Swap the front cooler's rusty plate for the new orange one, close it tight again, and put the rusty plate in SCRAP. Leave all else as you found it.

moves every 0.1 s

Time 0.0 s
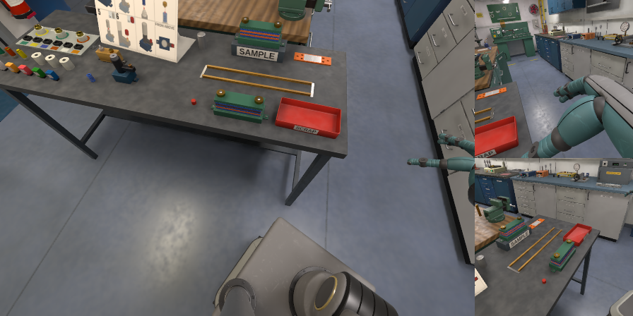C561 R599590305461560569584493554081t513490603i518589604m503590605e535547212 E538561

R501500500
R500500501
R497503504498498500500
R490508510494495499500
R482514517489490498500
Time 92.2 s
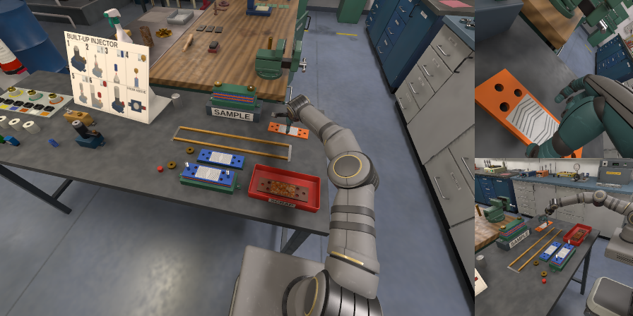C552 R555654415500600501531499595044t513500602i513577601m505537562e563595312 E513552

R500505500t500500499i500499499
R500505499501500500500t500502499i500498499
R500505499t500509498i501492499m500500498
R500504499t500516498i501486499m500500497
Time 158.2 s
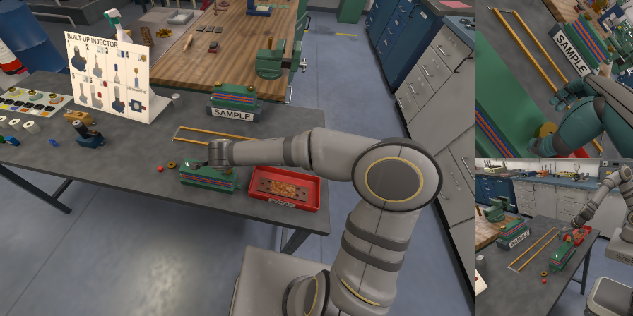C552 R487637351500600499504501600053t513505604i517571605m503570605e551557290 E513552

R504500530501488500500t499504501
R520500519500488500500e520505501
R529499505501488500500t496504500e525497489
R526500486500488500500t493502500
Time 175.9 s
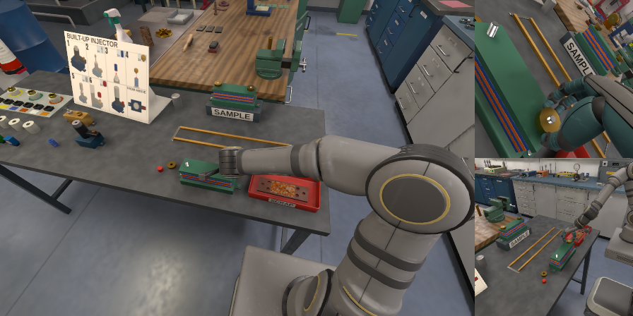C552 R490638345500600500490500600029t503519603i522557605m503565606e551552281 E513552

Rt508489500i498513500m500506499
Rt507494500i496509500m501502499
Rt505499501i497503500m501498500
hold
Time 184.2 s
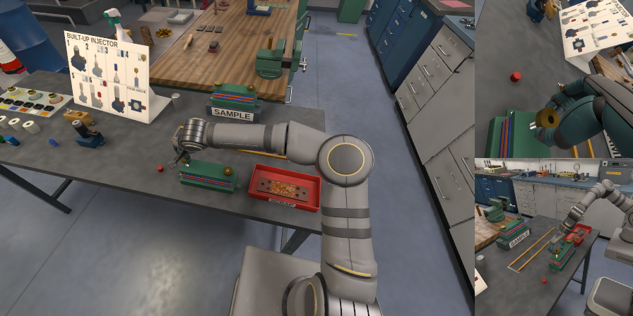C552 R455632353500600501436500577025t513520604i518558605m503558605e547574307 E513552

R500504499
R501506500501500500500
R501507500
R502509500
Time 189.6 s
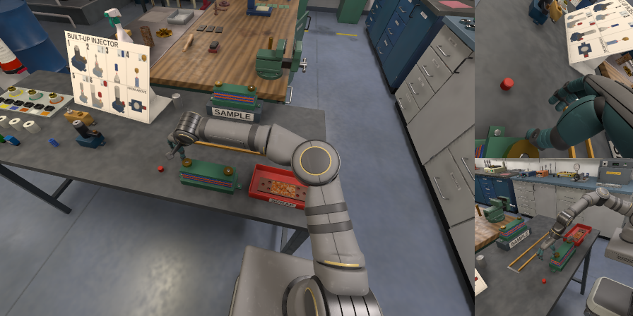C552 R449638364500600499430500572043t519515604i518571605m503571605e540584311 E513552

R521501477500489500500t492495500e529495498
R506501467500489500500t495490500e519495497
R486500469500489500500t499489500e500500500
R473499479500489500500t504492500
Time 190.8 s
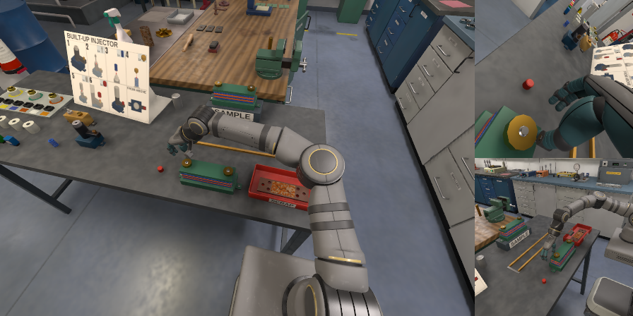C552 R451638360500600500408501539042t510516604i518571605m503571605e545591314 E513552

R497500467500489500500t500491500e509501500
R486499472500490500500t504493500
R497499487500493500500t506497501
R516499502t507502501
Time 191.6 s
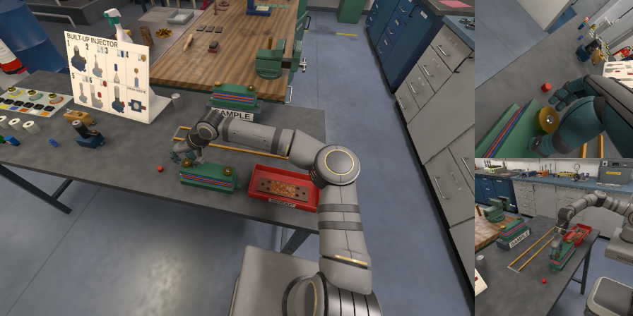C552 R455638353500600500404500527051t513507605i518571605m503571605e551591314 E513552

hold
R495499500
R488499498
R480500493
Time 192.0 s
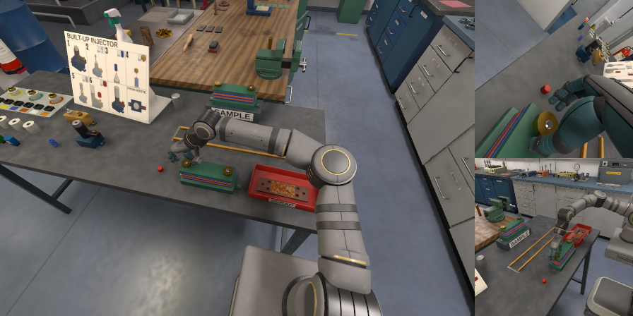C552 R453638353500600500404500527051t513507605i518571605m503571605e550591314 E513552

R475500489
R472500497
R473499511t500505500
R486499526t499505500e475514502
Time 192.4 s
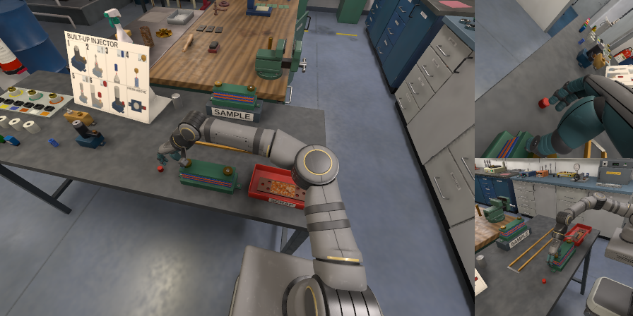C552 R444638352501600500404501527053t516505605i518571605m503571605e541592315 E513552

R503500531t496505500
R522500524
R532500510t494499500
R531500490t496495500
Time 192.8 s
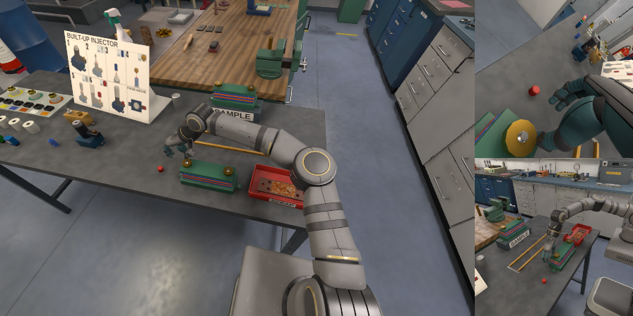C552 R449638360501600500404501527043t510515604i518571605m503571605e541594315 E513552

R520500475t499492500
R500500469t501493500e513493498
R482499473t504496500e494496499
R470499485t507499500
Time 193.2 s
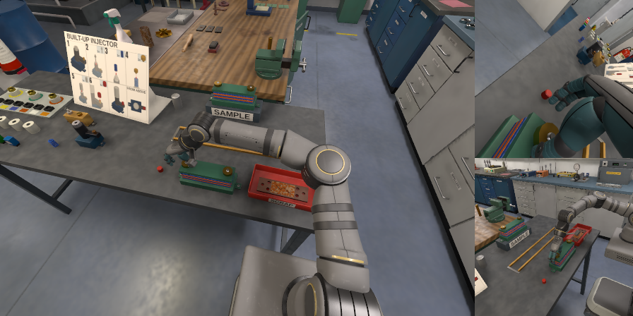C552 R448639351500600500404500527057t509501604i518571605m503571605e547592315 E513552

R467499500t507505501
R475500517t504507500
R489500529t501504500
R507499532t499502500
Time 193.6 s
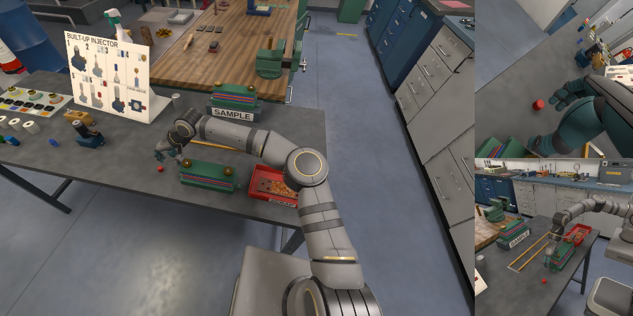C552 R441639357501600499404501527051t514508604i518571605m503571605e536594315 E513552

R520499527
R531499515
R535499500e535499502
R531499482
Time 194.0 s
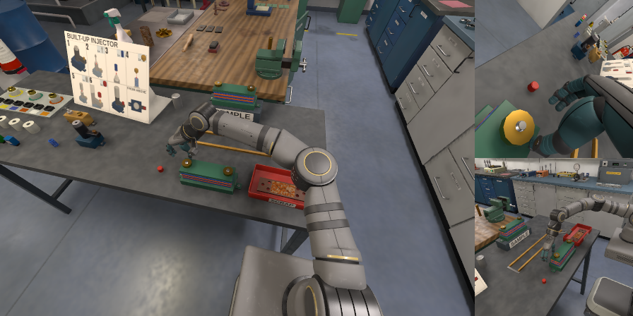C552 R451639361500600500404500527050t513508604i518571605m503571605e542595315 E513552

R523498469
R513499473
hold
hold
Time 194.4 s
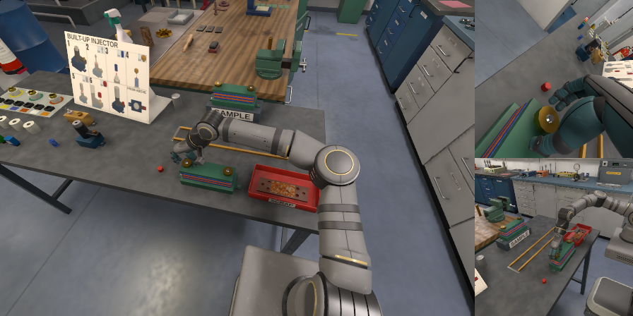C552 R455639353500600500404500527050t513508604i518571605m503571605e551592314 E513552

hold
hold
Rt500506500i499494500m500494500
Rt500512500i499489500m500489500
Rt500512500i500488500m500488500
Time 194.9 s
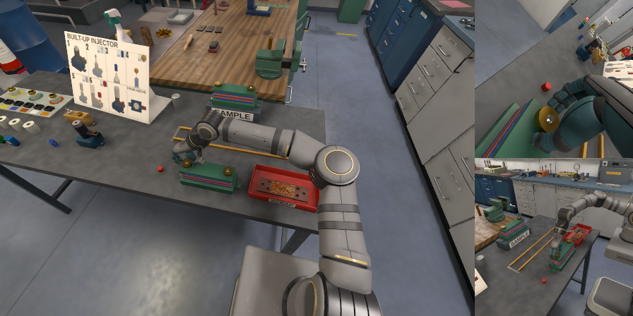C552 R455639353500600500404500527040t513513604i518565605m503566605e551592314 E513552

Rt500511500i500489500m500489500
Rt500506499i500495499m500497499
Rt501516496i499490497m500496498
Rt503527490i499483494m501493496
Rt503529489i499481494m501492497
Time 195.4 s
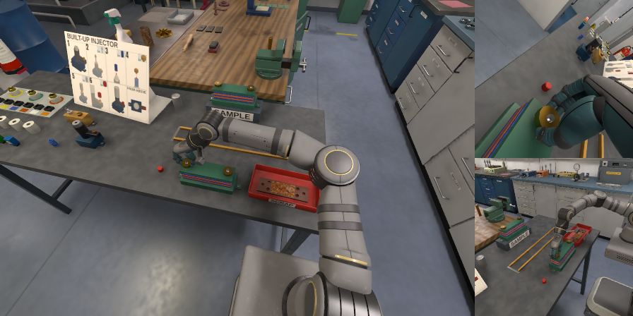C552 R455639353500600500404501527025t513521604i517558605m503558605e551592314 E513552

R501499499500512500500t503530488i500479493m501490497
R500499499500533500500
R500499499500552500500e486451480
R500499499500562501500
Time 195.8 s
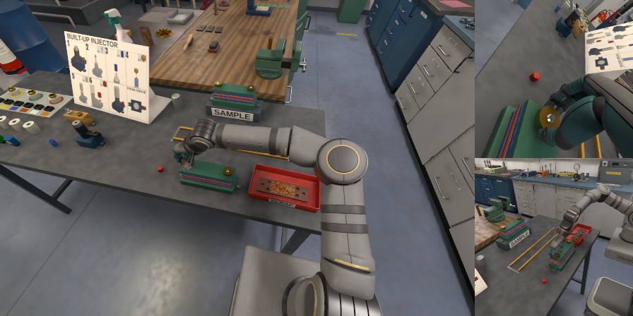C552 R455639353501600499423501564023t509522604i520557605m504557605e550582311 E513552

R500499500501565501500
R500499501501566501500t509529489e453476483
R500498501501554500500
R500498501501533500500
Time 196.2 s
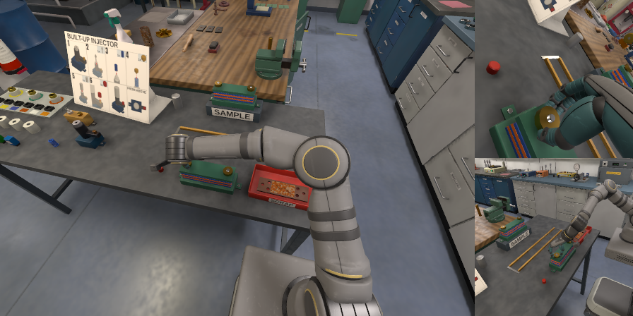C552 R455639353500600499484501599023t509521604i520557605m504557605e536572305 E513552

Rt509527490i497482494m500491497
Rt510526490i497483494m500492497
Rt510525491
Rt509524491i497484494
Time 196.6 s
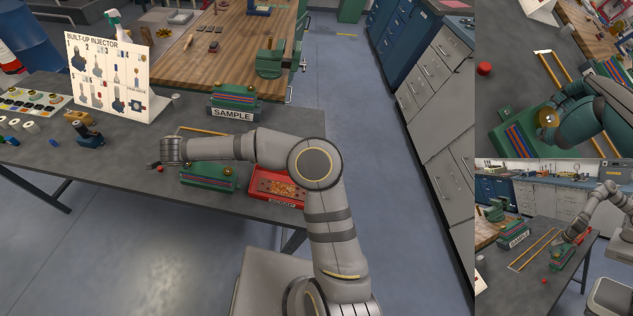C552 R455639353500600500490500600024t512521604i519557605m503556605e533572304 E513552

R500499500500512500500i498484495m500494498
R500499501500533500500t507525491
R500499501500553500500t506527490i499482494m501493498e454519497
R500499501500563500500
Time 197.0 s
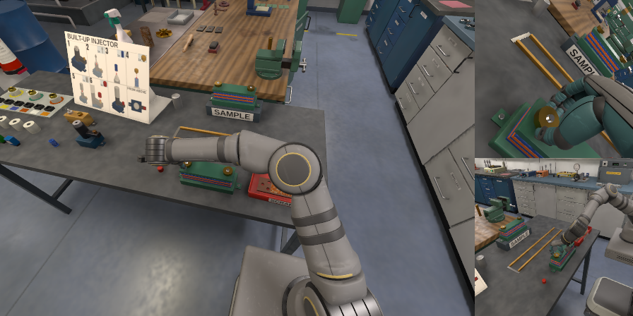C552 R455639354500600499522501598024t512520604i518557605m503556605e525574304 E513552

R500499500501554500500
R501499500501533499500
R501499500t510526491i498484495
hold
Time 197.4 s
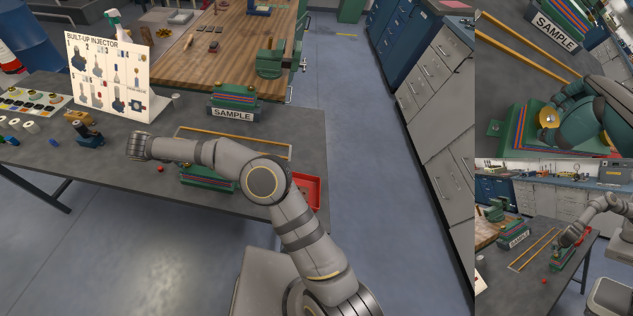C552 R455639353500600500565500576024t510521604i518557605m504557605e513582302 E513552

hold
Rt510524492i499484495m500493498
R501499501499507500500
R501499501499520500500
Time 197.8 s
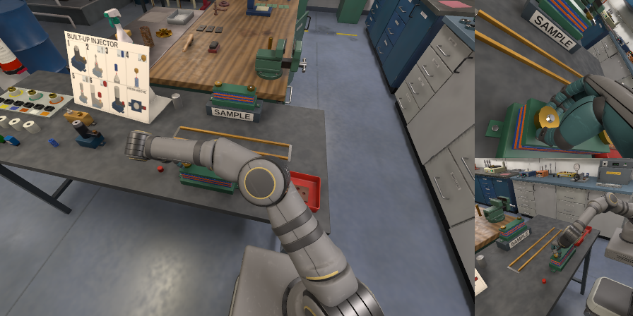C552 R455639353500600500566500575024t511520604i518557605m503557605e512582302 E513552

R501499502500531500500
R501499501500534500500t510523492i499485495m500494497
R501499500500525500500t511523492i499486495
Ri499486496
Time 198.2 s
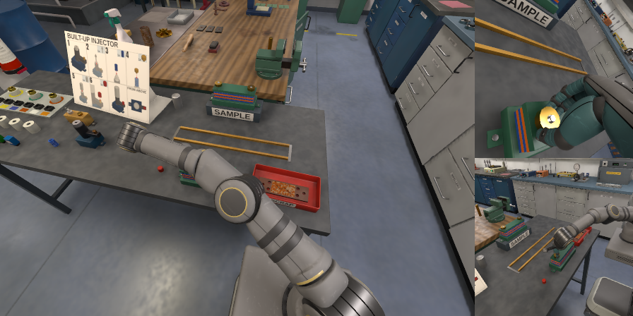C552 R455639354500600500589500546025t511520604i518558605m503558605e501593298 E513552

Rt512524492i499485495
Rt512527490i499482494m501491497
Rt512528489
Rt509520494i499487496m500494498
Rt503506499i499496499m500498499
Rt500499500i500501500m500501500
Rt500499500i500502500m500501500
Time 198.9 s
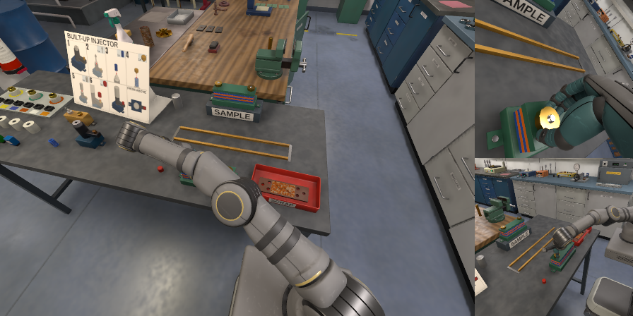C552 R455638354500600500589500545027t510519604i519558605m503559605e499594297 E513552

R502500500t501498500i500502500m500502500
Rt501498500i500502500m500502500
Rt502494500i499506500m500506500
Rt502492500i499506500m500506500
Rt502495500
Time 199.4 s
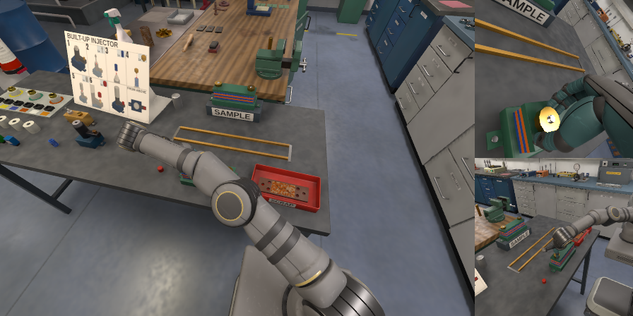C552 R455639354500600500590500545036t511515604i518563606m503563605e499595297 E513552

Rt501499500
R501499500500497500500
R501499500500486500500
R501499500500474500500e534469516
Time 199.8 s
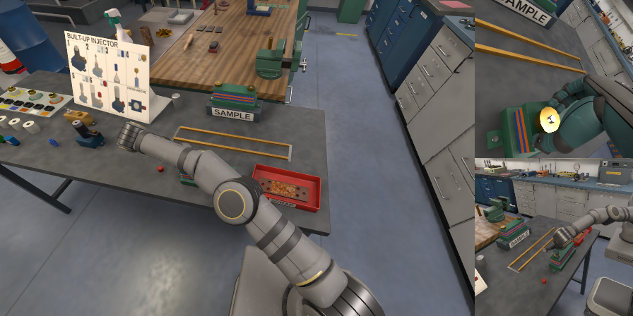C552 R455639354500600500587500549042t512512604i518566605m503566605e501592298 E513552

R502499500500466500500
R501499499500457501500
R501499499500448501500
R501499498499440500500e556466506
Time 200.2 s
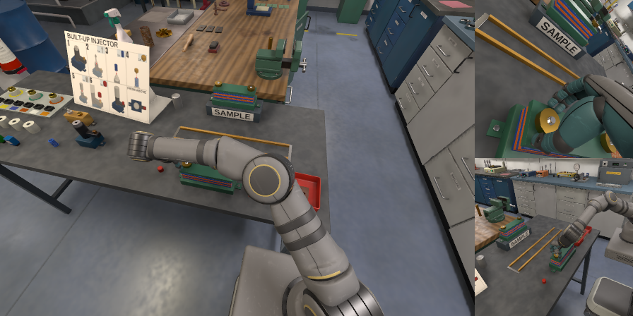C552 R455639354500600501553500585042t512512604i518566605m503566605e516579302 E513552

R501500498499436500500
R501500498499435500500e557484506
R501500498500434500500
R501499499500448501500
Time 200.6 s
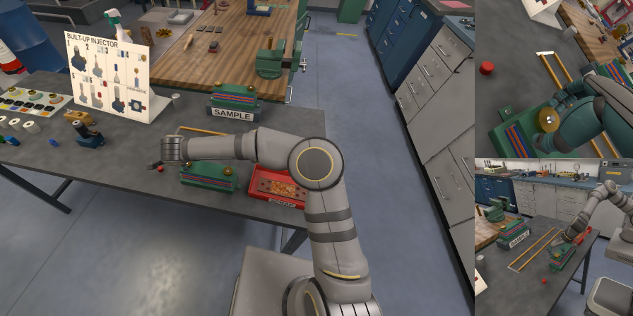C552 R455639353501600500477501597042t512512604i518566605m503566605e536572304 E513552

R501498500501470501500
hold
hold
hold
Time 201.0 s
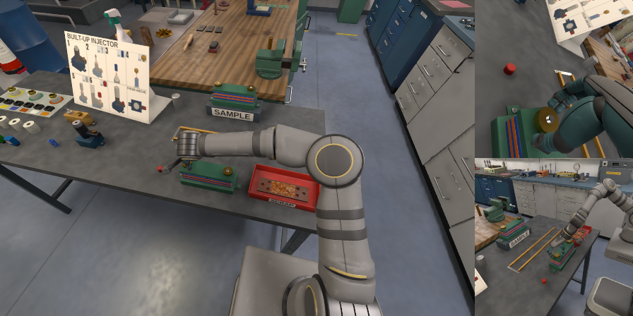C552 R455638353500600501452499588042t512512604i518566605m503566605e542572305 E513552

R501500500
hold
hold
R501501500499500500500
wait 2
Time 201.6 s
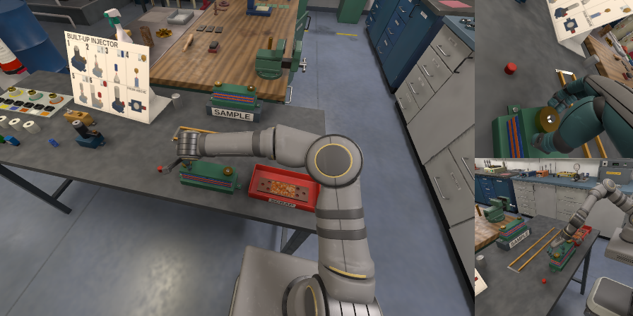C552 R455639353500600500453500588042t512512604i518566605m503566605e542572305 E513552

hold
R501499499t500501500i500499500m500499500
Rt500507500i500494500m500494500
Rt500512500i500489500m500489500
Rt501509499i500495499m500497499
Rt500499500i500498500m500498500
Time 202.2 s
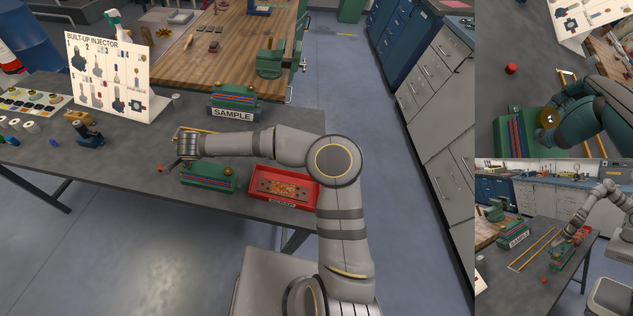C552 R455639353500600500453500588029t512519604i518560605m503560605e542572305 E513552

Rt501508498i500493498m501497499
Rt502520494i499485496m501492498
Rt503531489i499479493m501489496
Rt503531488m500489496
R501499501500514500500i499480493e490499498
R501499501500535500500
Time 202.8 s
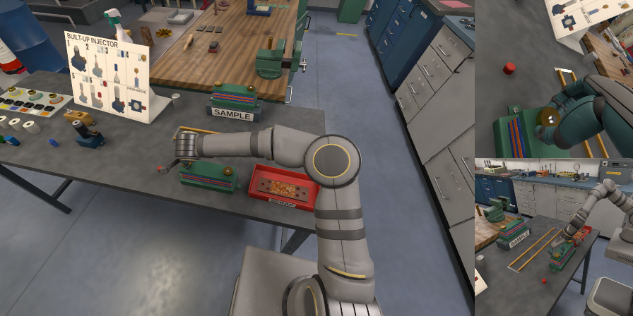C552 R455639353500600499456500590024t514521604i517557605m503558605e541572305 E513552

R502499501500554500500i500480493m501489496e457501494
R503499502501563500500t501528489
R505499501501553500500
R505499500501532499500t507528489i497484494m500486495
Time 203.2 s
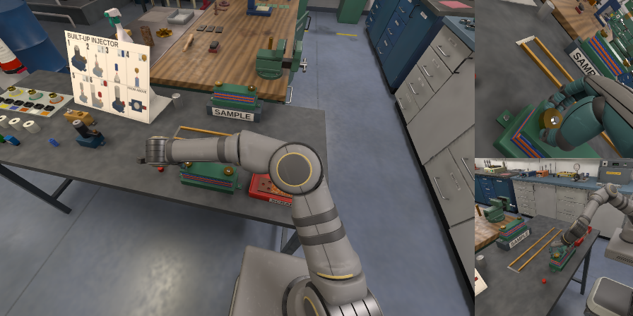C552 R454639353499600500524500597022t507522603i520553605m505560605e526574303 E513552

R506499500
Rt511527490i497486495
hold
Rt511525491i498486495m499486495
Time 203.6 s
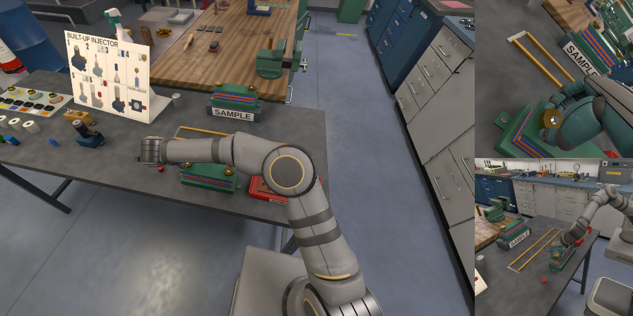C552 R454639353500600500529500596023t508522603i520554605m504560605e523575303 E513552

Rt505513497i498493498m499493498
Rt499500500i499500500m501500500
Rt499499500i500501500m501501500
Rt499499500i500501500m500502500
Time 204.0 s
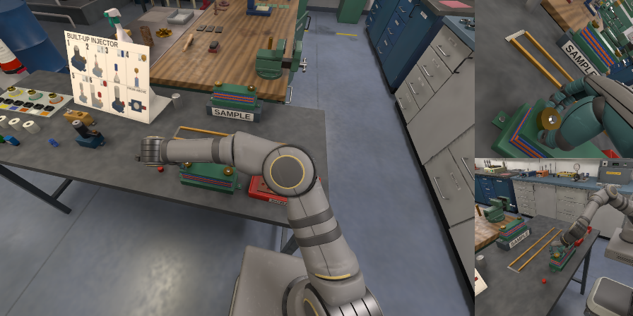C552 R455639353500600500530500596028t508519604i520558606m505562606e523575303 E513552

Rt499499499i499500499m500502500
Rt499498499i499501499m500504500
Rt502491500i499508500m500508500
Rt504492501i498510500m499506500
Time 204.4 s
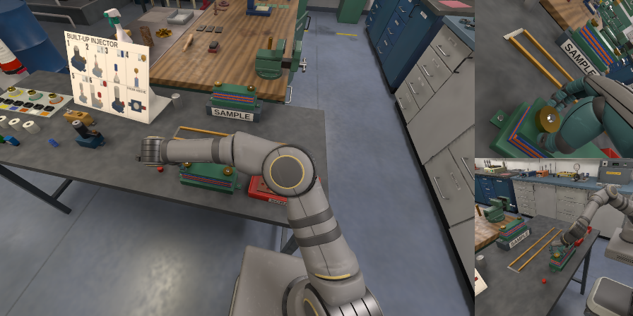C552 R455639353500600500530500595039t508514604i519563605m505568606e523575303 E513552

Ri498507500m499502500
Rt503498501
Rt502500500
Ri500499500
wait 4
R501499501
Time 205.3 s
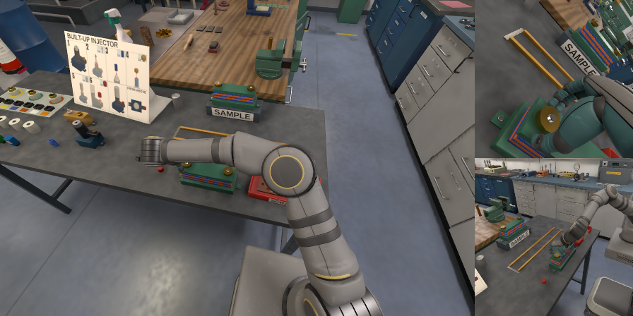C552 R455639353500600500530500595044t512511604i517567605m504568606e523575303 E513552

R501498501
hold
hold
hold
R501492500t500497500i500504500m500503499
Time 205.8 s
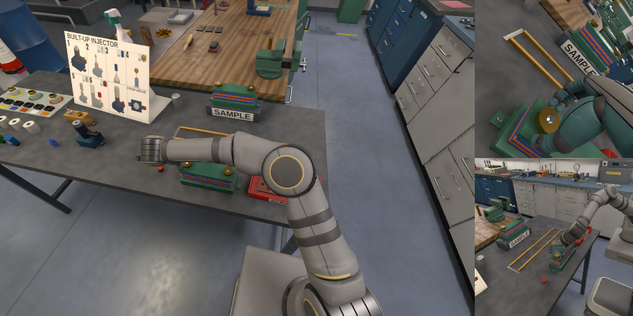C552 R455639353500600500530500595044t512511604i517567605m504568606e523575303 E513552

R501483500502499500500t500491500i500509500m500508499
R501475498506496499500t500487500i500513500m500512500e506489494
R500471495511492499500
R499469491515490498500
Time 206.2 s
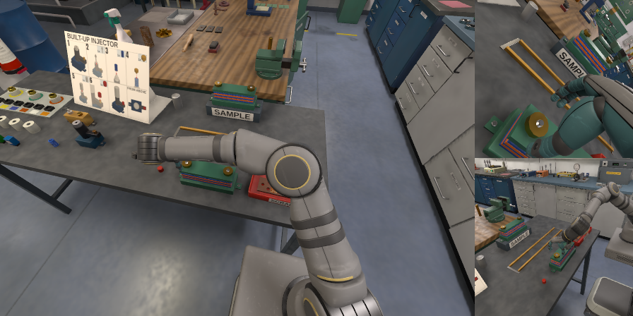C552 R455632353501600506526494596066t512500604i518579605m504579606e524571301 E513552

R499469489516489498500
R499470486516489497500
R499470486516489498500
R498470485516489498500
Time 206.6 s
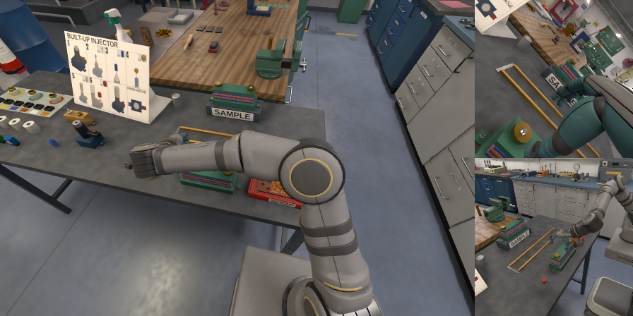C552 R454621349502597526512474596070t512498604i518581605m504580606e527563294 E513552

R498471486516489498500
R498475488514491498500
R499480490511493498500e506490487
R500487494507496499500e504495493
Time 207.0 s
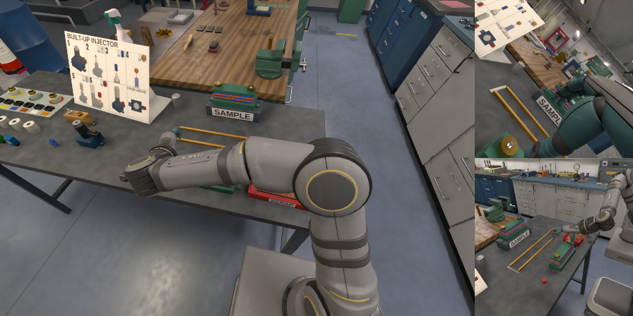C552 R453611345500590543500457590070t512498604i518581605m504580606e530557288 E513552

hold
R501498500501499500500
hold
hold
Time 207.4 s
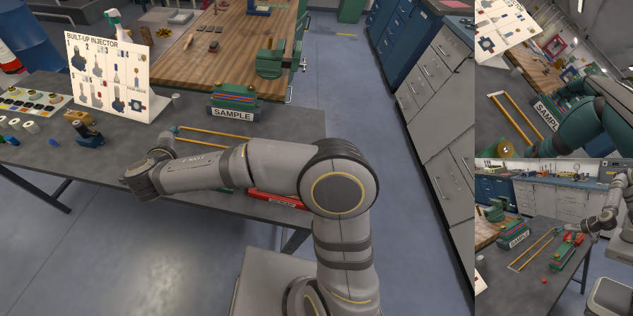C552 R453610345499589545498455589070t512498604i518581605m504580606e530556287 E513552

R502499500
hold
hold
hold
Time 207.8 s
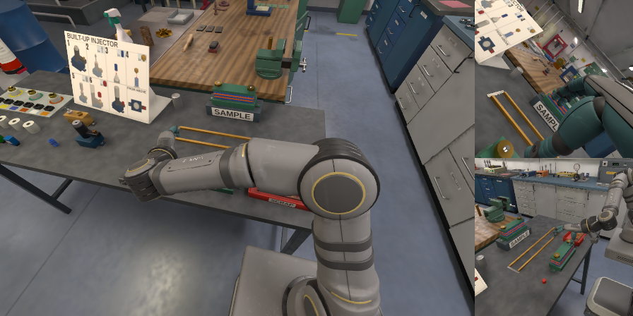C552 R453610345499589545498455589070t512498604i518581605m504580606e531556287 E513552

hold
hold
hold
hold
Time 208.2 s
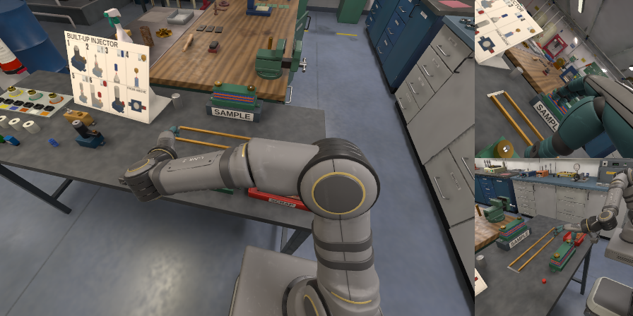C552 R453610345499589545498455589070t512498604i518581605m504580606e531556287 E513552

done
